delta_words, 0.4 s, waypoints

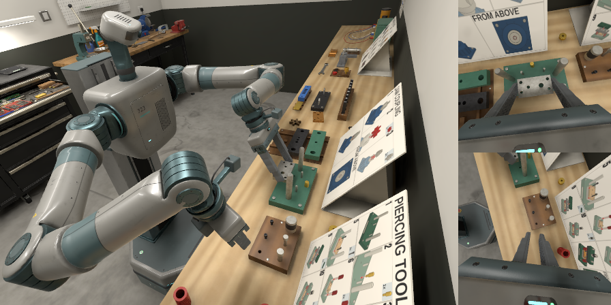R -24 501 342, 27 94 21, 62 0 -79, 23. L 131 554 636, 44 87 -22, -45 0 -89, 89. Base. Camera 629, -6 59 80, 100 10 0

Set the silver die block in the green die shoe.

R right 0 L right 32 down 2 near 17 tipaway 0 close 10 B500500500
